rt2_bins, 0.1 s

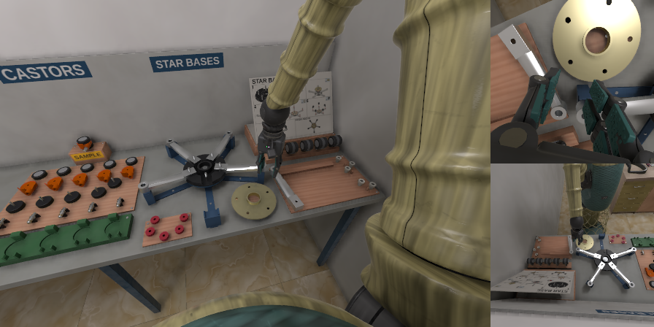R 584 -332 124, 0 0 -100, 72 69 0, 45. Base. Head -24 42. Camera 127 -35 624, 68 -30 -66, -40 -91 0

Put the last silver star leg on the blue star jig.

0 122 123 127 128 128 143 153 128 128 128 128 128
